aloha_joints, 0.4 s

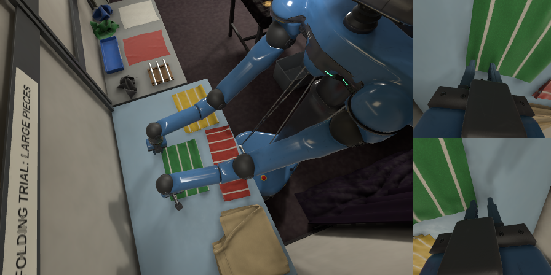R joints -9 46 50 -2 -84 -79, 728 -116 839, 20 0 -98, 98 -2 20, 26. L joints -8 49 44 0 -94 -83, 696 128 839, -1 -1 -100, -100 3 1, 32. Torso joints 626. Base. Camera 566 328 1826, -10 -39 -91, -94 34 -4
[-0.144, 0.862, 0.775, 0.006, -1.636, -1.455, 0.34, -0.162, 0.805, 0.868, -0.033, -1.469, -1.387, 0.27, 0.626, 0.000, 0.000, 0.000]

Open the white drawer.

[-0.143, 0.862, 0.774, 0.006, -1.635, -1.456, 0.34, -0.162, 0.807, 0.864, -0.033, -1.466, -1.386, 0.27, 0.626, -0.073, -0.042, 0.002]
